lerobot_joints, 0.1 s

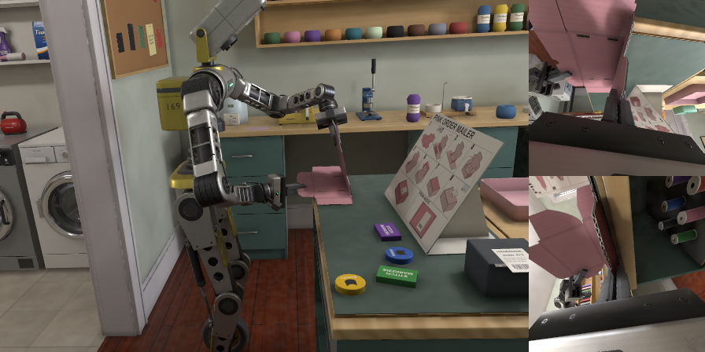R joints 11 41 -83 110 -84 -54 23, 339 -53 875, 90 43 -5, -6 0 -100, 3. L joints 51 39 -51 103 80 -72 -45, 470 69 1006, 16 -61 -77, 98 -1 21, 2. Torso joints 479. Base. Camera 323 -1507 1375, -7 95 -30, 100 6 -5
{"right_j1.pos": 10.6, "right_j2.pos": 41.0, "right_j3.pos": -82.7, "right_j4.pos": 109.7, "right_j5.pos": -84.2, "right_j6.pos": -54.2, "right_j7.pos": 23.1, "right_grip.pos": 2, "left_j1.pos": 51.0, "left_j2.pos": 38.8, "left_j3.pos": -50.6, "left_j4.pos": 103.2, "left_j5.pos": 79.8, "left_j6.pos": -71.6, "left_j7.pos": -44.9, "left_grip.pos": 2, "t1.pos": 479.0, "forward.pos": 0.0, "left.pos": 0.0, "turn_left.pos": 0.0}

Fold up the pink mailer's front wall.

{"right_j1.pos": 12.0, "right_j2.pos": 44.5, "right_j3.pos": -79.6, "right_j4.pos": 121.1, "right_j5.pos": -58.8, "right_j6.pos": -50.3, "right_j7.pos": 8.6, "right_grip.pos": 0, "left_j1.pos": 57.8, "left_j2.pos": 30.6, "left_j3.pos": -51.7, "left_j4.pos": 83.1, "left_j5.pos": 88.9, "left_j6.pos": -81.7, "left_j7.pos": -48.5, "left_grip.pos": 0, "t1.pos": 478.0, "forward.pos": -0.1, "left.pos": 0.0, "turn_left.pos": 0.0}
